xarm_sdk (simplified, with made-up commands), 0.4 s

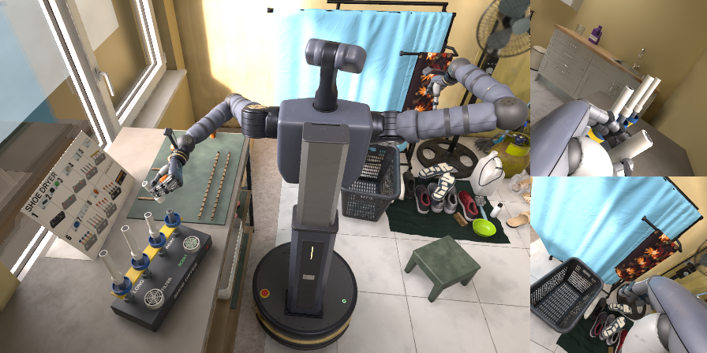R 411 -459 300, 0 0 -100, 100 0 0, 96, tips 15 -12 123, 21 106 124, 4 106 125, -13 107 122, -28 104 102. L -136 564 229, -68 66 -32, 72 68 -13, 17, tips 15 -30 124, 24 -62 125, 6 -63 125, -10 -42 56, -22 -41 51. Base. Camera -941 73 1113, 71 9 -70, 11 -99 -1
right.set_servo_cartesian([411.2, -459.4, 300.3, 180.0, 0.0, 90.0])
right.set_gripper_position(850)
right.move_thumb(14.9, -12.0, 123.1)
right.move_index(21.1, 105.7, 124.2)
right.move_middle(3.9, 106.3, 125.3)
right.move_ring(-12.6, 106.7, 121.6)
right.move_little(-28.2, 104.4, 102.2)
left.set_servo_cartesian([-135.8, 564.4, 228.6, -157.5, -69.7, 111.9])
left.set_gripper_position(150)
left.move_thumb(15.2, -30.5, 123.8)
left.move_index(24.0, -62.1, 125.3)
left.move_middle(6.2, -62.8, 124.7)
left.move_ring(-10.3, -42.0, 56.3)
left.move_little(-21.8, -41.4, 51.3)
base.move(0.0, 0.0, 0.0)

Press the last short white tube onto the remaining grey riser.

right.set_servo_cartesian([411.4, -459.5, 300.2, 180.0, 0.0, 90.0])
left.set_servo_cartesian([-176.8, 513.6, 270.4, -153.4, -85.0, 112.1])
left.set_gripper_position(21)
left.move_thumb(16.4, -42.6, 120.2)
left.move_index(22.8, -54.7, 123.1)
left.move_middle(5.8, -57.2, 122.7)
left.move_ring(-10.5, -42.2, 56.0)
left.move_little(-21.2, -40.6, 51.9)
base.move(-0.2, 0.0, 0.0)
